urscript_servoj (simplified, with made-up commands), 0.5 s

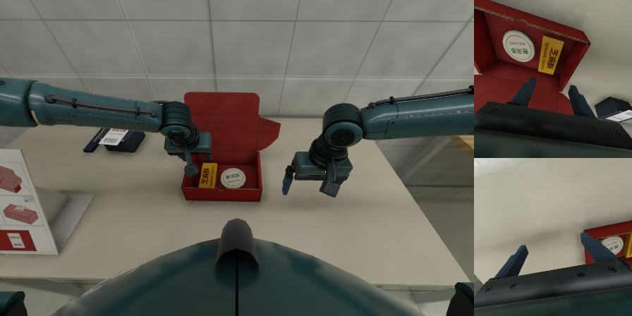R joints 105 47 -119 122 89 -69 73, 372 -183 153, 0 1 -100, 1 100 1, 104. L joints 98 33 -114 108 67 -64 83, 495 123 144, 37 0 -93, -1 100 0, 64. Torso joints 443. Base. Head 0 48. Camera 108 0 569, 67 0 -74, 0 -100 0
right: servoj([1.8356, 0.8287, -2.0847, 2.1326, 1.5567, -1.1987, 1.2677])
right: rq_move(13)
left: servoj([1.7019, 0.5845, -1.9953, 1.8857, 1.1620, -1.1235, 1.4545])
left: rq_move(106)
set_torso([0.443])
set_base([0.000, 0.000, 0.0000])
set_head([-0.0003, 0.8383])

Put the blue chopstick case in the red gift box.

right: servoj([1.8369, 0.8293, -2.0840, 2.1332, 1.5575, -1.1997, 1.2673])
left: servoj([1.8878, 0.8788, -1.9216, 2.1650, 1.4196, -1.3223, 1.4173])
set_base([0.000, 0.000, -0.0002])
